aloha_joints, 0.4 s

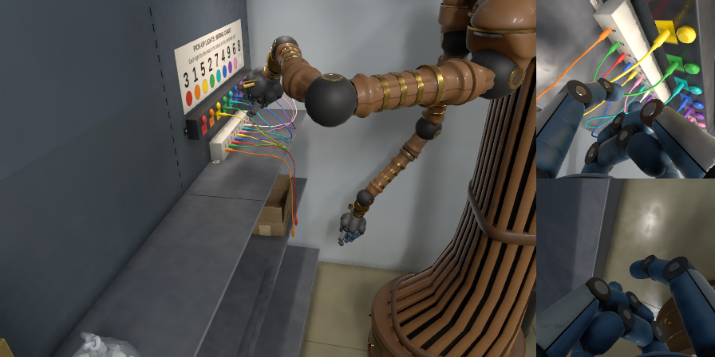R joints 90 29 -135 63 11 -31 -108, 442 -325 381, 30 -2 -95, -82 50 -27, 0, tips 0 28 137, 20 1 179, 0 -24 92, -20 0 178. L joints 40 90 -86 111 66 -63 -95, 775 19 1187, 52 -35 -78, 85 25 46, 0, tips 0 -28 137, 17 0 179, 0 24 92, -17 0 179. Torso joints 398. Base. Camera 379 1309 1641, 23 -85 -48, -97 -23 -5
[0.695, 1.573, -1.496, 1.935, 1.155, -1.104, -1.651, 0.00, 0.000, -0.028, 0.137, 0.017, 0.000, 0.179, 0.000, 0.024, 0.092, -0.017, 0.000, 0.179, 1.568, 0.498, -2.357, 1.095, 0.186, -0.547, -1.879, 0.00, 0.000, 0.028, 0.137, 0.020, 0.001, 0.179, 0.000, -0.024, 0.092, -0.020, 0.000, 0.178, 0.398, 0.000, 0.000, 0.000]

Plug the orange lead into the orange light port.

[0.765, 1.439, -1.546, 2.174, 0.823, -1.181, -1.241, 0.00, 0.000, -0.034, 0.122, 0.018, 0.000, 0.179, 0.000, 0.023, 0.104, -0.017, 0.000, 0.179, 1.565, 0.498, -2.355, 1.094, 0.188, -0.547, -1.880, 0.00, 0.000, 0.035, 0.122, 0.020, 0.000, 0.179, 0.000, -0.023, 0.105, -0.020, 0.000, 0.178, 0.398, 0.000, 0.000, 0.000]
